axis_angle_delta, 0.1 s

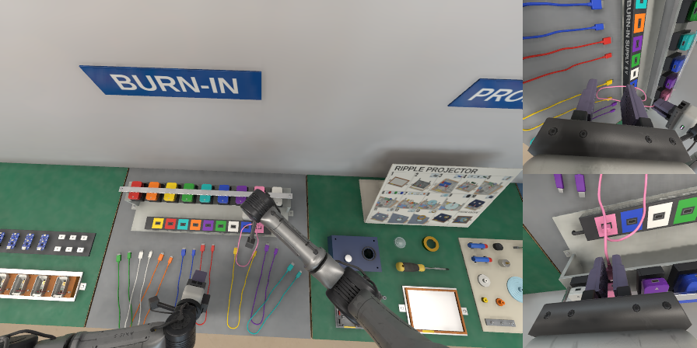R 367 11 142, 2 0 -100, 4 100 0, 11. L 159 199 154, 60 1 -80, 76 -29 58, 38. Base. Head 0 69. Camera 216 0 942, 36 0 -93, 0 -100 0

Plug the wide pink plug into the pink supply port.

right position: 0.7 0.1 0.0; rotation: -1.00 -0.06 0.01 0.4; gripper: 0.0
left position: 0.0 0.0 0.0; rotation: 0.76 -0.41 -0.51 0.1
base: 0.0 0.0 0.0
